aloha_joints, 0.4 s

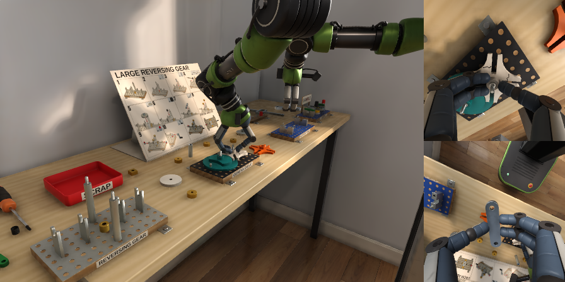R joints -21 -23 113 -40 -85 -96, 331 -200 954, 0 -1 -100, -48 87 0, 13, tips 0 -16 129, 12 15 130, -12 15 130. L joints -27 16 52 38 -84 62, 421 -32 837, 0 0 -100, -71 -70 0, 12, tips 0 14 129, 12 -15 131, -12 -14 131. Torso joints 835. Base. Camera -19 660 1177, 57 -75 -35, -79 -61 2
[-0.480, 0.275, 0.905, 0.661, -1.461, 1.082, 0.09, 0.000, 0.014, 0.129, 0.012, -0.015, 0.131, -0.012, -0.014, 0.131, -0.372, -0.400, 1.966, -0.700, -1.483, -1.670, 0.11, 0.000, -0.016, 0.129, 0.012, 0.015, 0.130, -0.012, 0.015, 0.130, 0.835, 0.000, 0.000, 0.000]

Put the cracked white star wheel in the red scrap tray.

[-0.479, 0.221, 1.084, 0.657, -1.562, 1.159, 0.00, 0.000, 0.011, 0.127, 0.012, -0.012, 0.129, -0.012, -0.011, 0.129, -0.373, -0.401, 1.966, -0.700, -1.483, -1.670, 0.00, 0.000, -0.010, 0.126, 0.012, 0.011, 0.128, -0.012, 0.010, 0.128, 0.835, 0.000, 0.000, 0.000]
